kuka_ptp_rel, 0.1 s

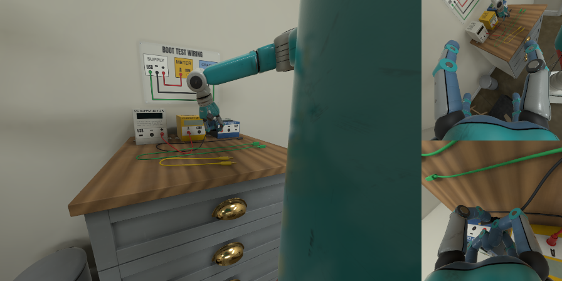R joints 79 91 -84 96 78 -91 32, 422 -593 59, -8 -46 -89, 98 -18 1, 6, tips 0 -11 111, 6 0 74, 0 8 110, -6 0 74. L joints 87 58 -15 106 -68 86 -65, 384 127 428, 26 -79 -55, -87 -45 23, 126, tips 0 73 123, 73 0 123, 0 -73 123, -73 0 123. Torso joints 406. Base. Head -58 13. Camera 127 -79 156, 52 -83 -23, -85 -53 0

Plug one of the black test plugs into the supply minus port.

R: PTP_REL {A1 0.60, A2 -2.63, A3 0.65, A4 0.23, A5 -0.97, A6 0.02, A7 -1.71}
R: GRIP(0.0)
